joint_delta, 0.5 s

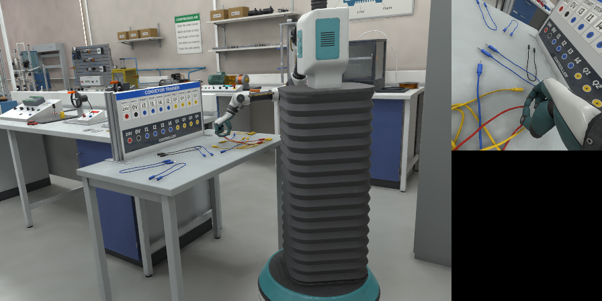R joints -8 39 97 49 -51 -12, 405 -396 822, -1 7 -100, 97 24 1, 0, tips 18 37 106, 20 50 107, 6 44 64, -10 40 58, -21 40 52. Torso joints 432. Base. Camera 424 1598 1256, -1 -97 -25, -100 3 -6

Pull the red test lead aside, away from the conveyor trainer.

R472577623497443620501t501511494i502490493m500501499r499503498l500501499 B500500500
